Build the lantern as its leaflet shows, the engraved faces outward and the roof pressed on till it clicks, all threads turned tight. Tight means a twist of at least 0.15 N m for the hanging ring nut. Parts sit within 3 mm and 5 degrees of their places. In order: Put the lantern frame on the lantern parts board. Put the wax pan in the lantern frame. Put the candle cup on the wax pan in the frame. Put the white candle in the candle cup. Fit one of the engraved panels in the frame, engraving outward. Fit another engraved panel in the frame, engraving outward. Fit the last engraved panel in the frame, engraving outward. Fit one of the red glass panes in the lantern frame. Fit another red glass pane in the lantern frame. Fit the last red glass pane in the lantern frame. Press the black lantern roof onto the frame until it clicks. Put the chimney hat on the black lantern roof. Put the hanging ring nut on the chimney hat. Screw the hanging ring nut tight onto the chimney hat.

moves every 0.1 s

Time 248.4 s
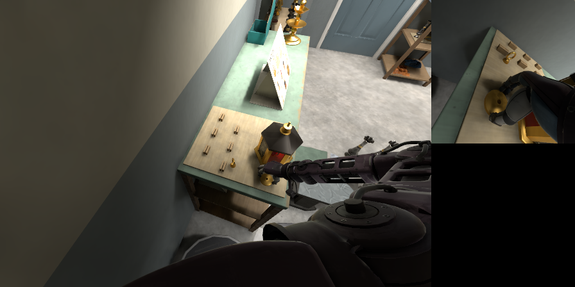C556 R556671322500600500423500564044t513511604i520566606m505569605r492534555l482533550e603572285 E482556

R498465497502508498500t501512499i499494499m500494499
R498457496502512497500t500510498i499493499m500493499r500500498l501500498
R498451496501514497500t499501501i500496501m500497501r500500503l500500502
R500447498501517497500t499499501i501497501m500497501r500500503
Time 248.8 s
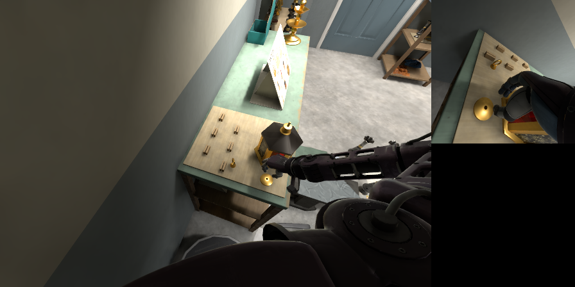C556 R556654321504600503434501575024t513524603i519559605m505562604r492534553l483533548e608559282 E482556

R504446501501519498500t499500501i501497500m500497501
R509447506501521500500t500503501i500494500m500496501
R513449511500522501500m500495500
R515451515500523502500t500504500i500495500m500495500e508488473
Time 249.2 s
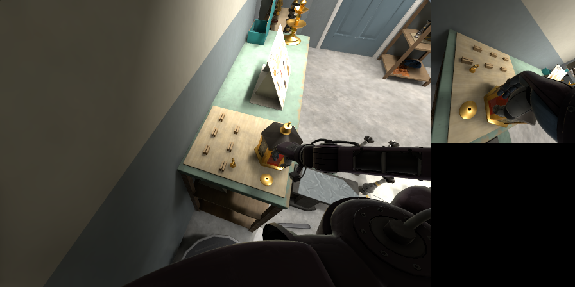C556 R559633323505600502458500591019t513524605i520554606m505558606r492534555l482533550e613551270 E482556

R515452518501523503500t500506500i500494500m500494500e506493476
R515456525501521503500t500506500i500495500m500495500
R514463532500516502500t500505500i500494500m500495500
R510476541500508501500t500506500i500494500m500495500
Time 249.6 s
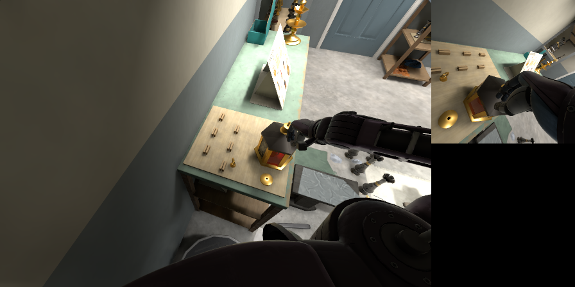C556 R566615333502600501485499599006t513530605i520548606m505551605r492534555l482533550e614548265 E482556

R506489546500501501500t500506500i500494500m500495500
R504498544500497501500t500505500m500494500
R503502536499496501500m500494499
R501503525500497500500t500505498i499497499m500498499
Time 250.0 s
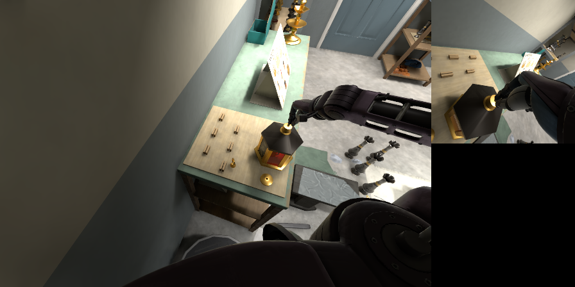C556 R568612349500600500484500599000t513535605i520543606m505544606r492534555l482533550e612550274 E482556

R501502517500498500500t500506498i499497499m500499499r500500499
R500500508r500500498l500500499
R499500502l500500498
Rt501504499
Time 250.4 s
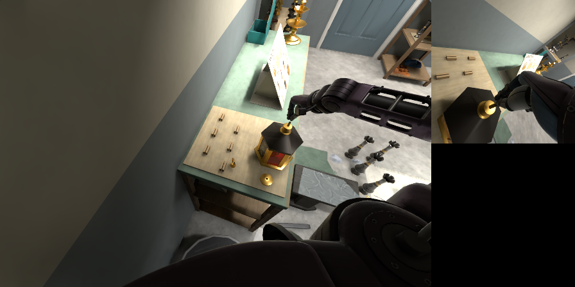C556 R569613354500600500482500598000t512537605i520543606m505544605r492534554l482533549e610551278 E482556

Rr500501499
hold
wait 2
R500500499
hold
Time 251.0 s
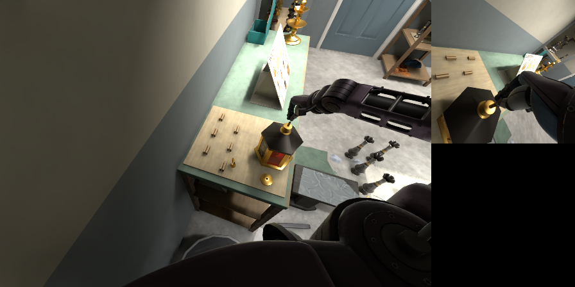C556 R569613354500600500482500598000t512536605i520543606m505544605r492534553l482533548e610551278 E482556

hold
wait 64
R493505501499498500500t500503499i500498499m500500499
R486511503498495501500t500493501i501508502m500509502r500500501
R477519505497492504500t500475501i502524502m501523502l500500501
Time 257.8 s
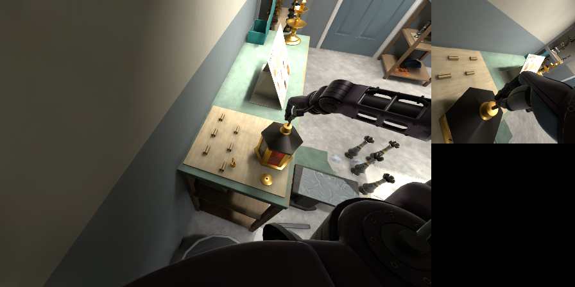C556 R567615354500600499479501598000t512535605i521544606m505546605r492534553l482533548e609551280 E482556

R471525504497491506500t500465500i501533500m500531500r500500502
R466529495498492509500i500526498m500524499l500500502
R463532484499494512500i498516497m499513498
R468529470499499511500t500494499i498509497r500499501
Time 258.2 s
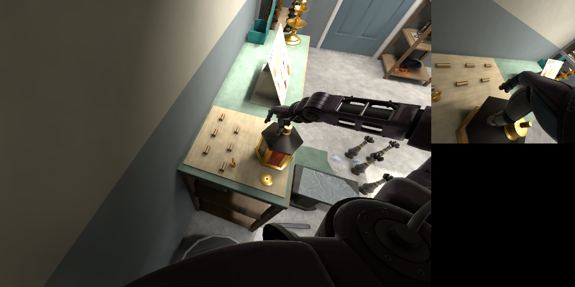C556 R554627352488599495468501595061t512502605i521575608m505577606r492534555l482533550e606555286 E482556

R474526460499503508500
R482520461501505504500
R489515468503505500500i500500499
R492512472504505498500
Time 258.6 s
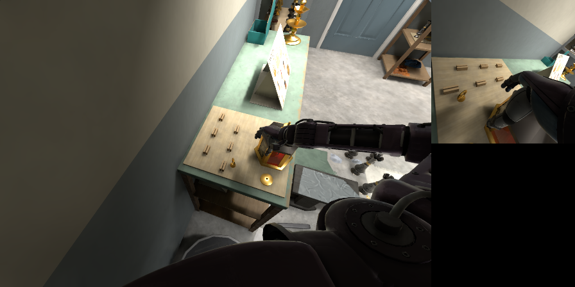C556 R546636338482598497473498596066t512500605i520579605m505578605r492533556l482533550e607558284 E482556

R493513473504504496500
R498522469504503494500
R504533466504502493500
R512541472502498492500e496513504
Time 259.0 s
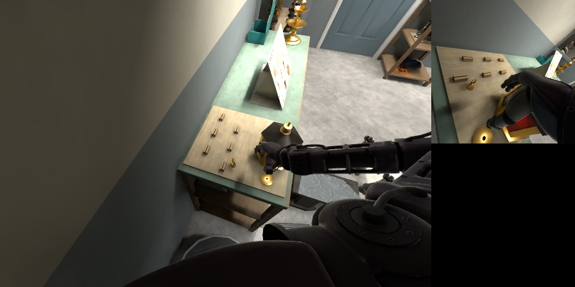C556 R546645326489599503477494597066t512500605i520578605m505579605r492533556l482533550e607562284 E482556

R518545481499495492500
R521541492499493493500
R519534496499493495500
R514523499500494497500
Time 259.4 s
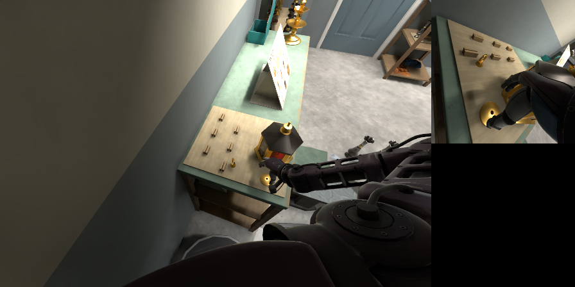C556 R554661321497600502469497595066t512500605i520578605m505579605r492533556l482533550e604567285 E482556

R510516500501496498500
R505508500
R501502500500499499500
hold
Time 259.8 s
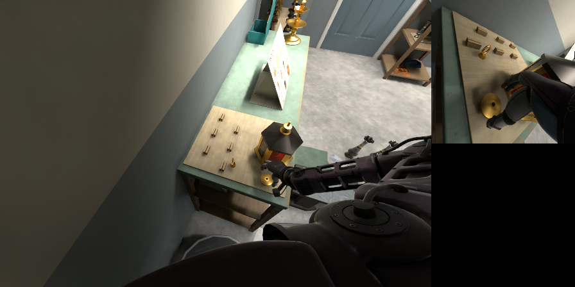C556 R556666321499600503465497594066t512500605i520578605m505579605r492533556l482533550e604569285 E482556

hold
hold
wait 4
R499504501
R498510501
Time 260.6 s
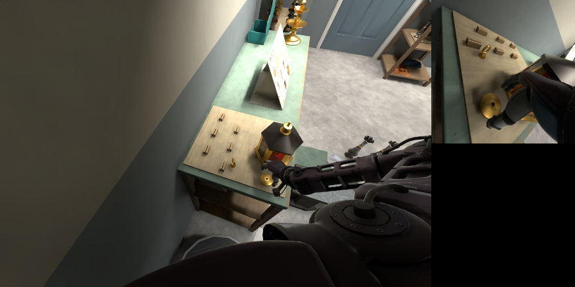C556 R557666321499600502465498594066t512500605i520578605m505579605r492533556l482533550e604569286 E482556

R498515500500501500500
R499516499t500503499i500493500m500495500
R499514500
R499510500t500504500i500494500m500495500
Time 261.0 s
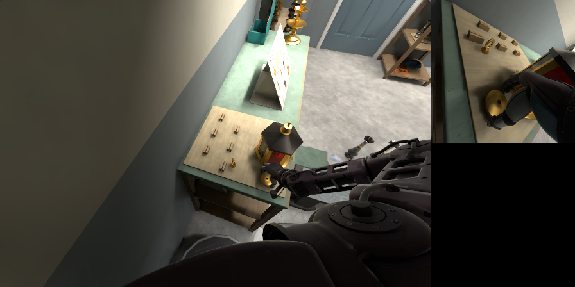C556 R556672321499600502466498594059t512503604i520573605m505575605r492533556l482533550e601574287 E482556

R499505500t500506500i500494500m500495500
Rt500506500i500494500m500495500
Ri500495500m500495500
Rt501506500i500501500m500495500
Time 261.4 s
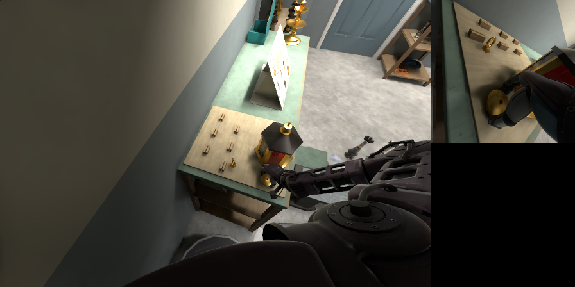C556 R556673322500600502466498594051t512505604i520567605m505569605r492533556l482533550e601575287 E482556

Rt501507500m500495500
Rm500495500
Rm501500500
Ri500498500m500499499
Rt501511500i500495500m500497499r500500498l500500498
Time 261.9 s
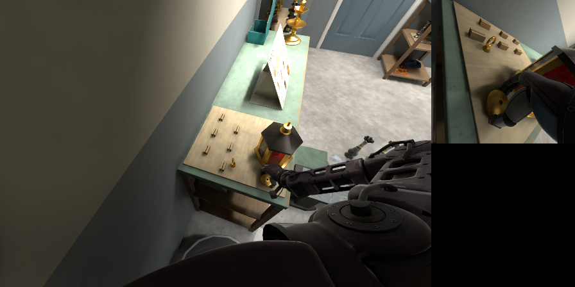C556 R557673321500600502466498594049t512505604i520569605m505566605r492533556l482533550e601575287 E482556

Rt501515500i500493500m500494499l501500498
Rr500500497
Rt501515499m500494499l501500498
Rr500500498
Rr500500498l500500498
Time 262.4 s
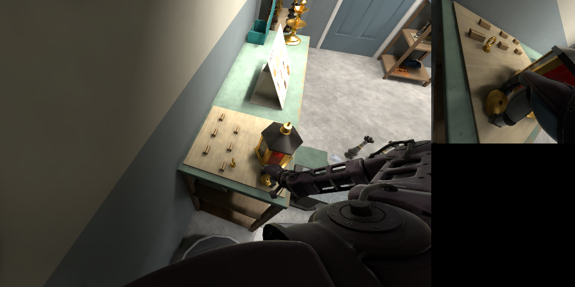C556 R557673321500600502466498594046t512506604i520565605m505565605r492533552l483533547e601574287 E482556

Rt501515499i500495500r500500498l500500498
hold
Rr500500498l500500498
R499496501
R498490501
R498486501i499495499m500493499r499501499l500501499
